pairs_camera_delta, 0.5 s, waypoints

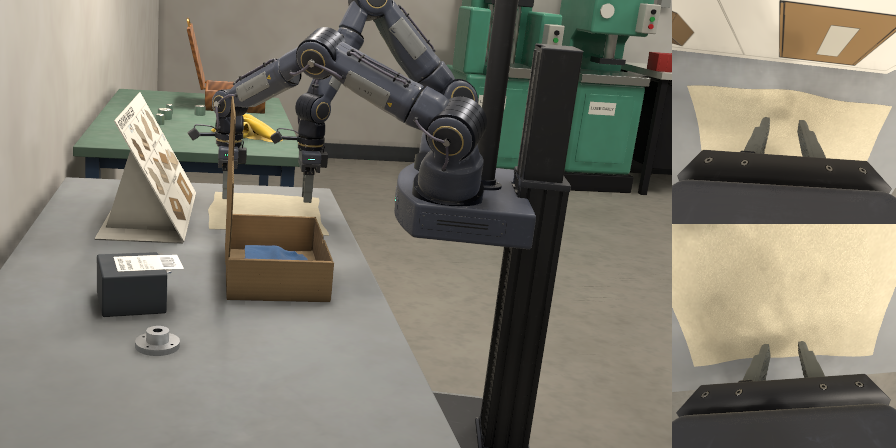R -74 -73 2133, -8 95 29, -11 -30 95, 40. L -274 -81 2100, -8 96 28, -11 -29 95, 40. Base. Camera 1392, 8 -96 -28

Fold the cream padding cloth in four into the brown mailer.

R: position x=-3 y=+23 z=+3 rotation rx=-0.1 ry=+0.0 rz=+0.1 | L: position x=-11 y=+19 z=+20 rotation rx=+0.2 ry=+0.0 rz=+0.3 | base forward=+0 left=+0 turn_left=+0.0
